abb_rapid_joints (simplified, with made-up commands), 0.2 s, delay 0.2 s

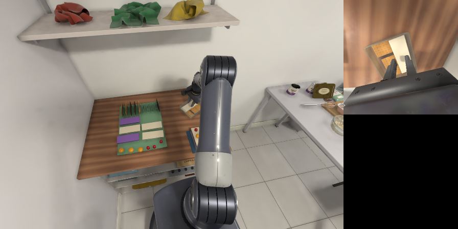R joints 20 58 66 11 47 -140, 627 -169 61, 19 8 -98, 89 40 21, 25. Torso joints 510. Base. Head -16 50. Camera 16 131 741, 62 -17 -77, -27 -96 0
MoveAbsJ [19.6,58.1,65.8,11.0,47.4,-140.5], v10, fine, tool0;
g_MoveTo 25.2;
Set_torso [509.8];
Set_base [0.0,0.0,0.0];
Set_head [-15.5,49.9];

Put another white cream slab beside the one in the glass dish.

MoveAbsJ [10.0,52.8,74.5,5.4,46.0,-117.0], v300, fine, tool0;
g_MoveTo 55.2;
Set_base [0.1,0.1,0.0];
Set_head [-15.4,49.9];
